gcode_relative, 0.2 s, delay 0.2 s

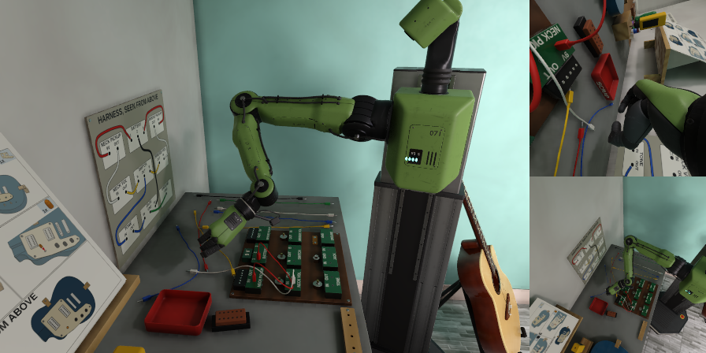R 415 -479 886, 11 -70 -70, 99 11 4, 10, tips 17 29 107, 18 65 108, 6 43 74, -10 40 66. Base. Camera 1025 8 1412, -82 -42 -38, -45 90 -2

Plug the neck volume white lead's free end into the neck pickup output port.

G91 G1 X3.1 Y-7.5 Z-11.2 A1.5 B0.4 C1.0 S10.5
